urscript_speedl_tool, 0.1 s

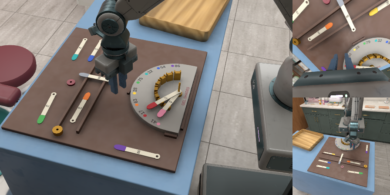R -66 681 710, 2 100 0, 67 -1 74, 22. Camera 1657, 1 71 70, 100 -2 0

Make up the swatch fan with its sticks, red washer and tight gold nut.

speedl(in_tool([0.080, -0.184, -0.007, 0.01, 0.00, 1.81]), a=5)
rq_move(204)
